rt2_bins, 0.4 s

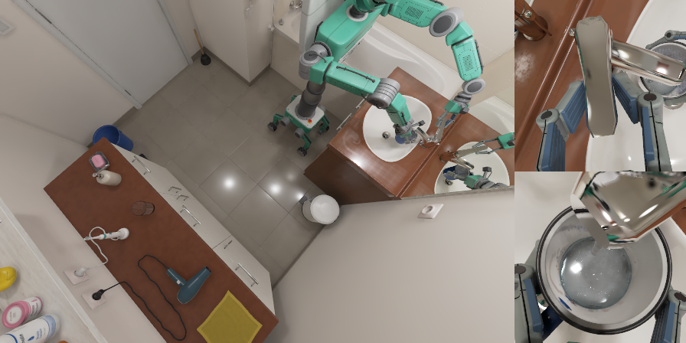R 699 15 861, 49 44 -76, 67 -74 0, 82. L 767 88 994, 33 -48 -81, -82 -57 1, 26. Base. Camera 340 -987 1994, -16 15 -98, 73 68 -2

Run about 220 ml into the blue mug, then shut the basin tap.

0 128 128 128 128 128 128 97 128 128 128 128 128 128 255 128 128 128
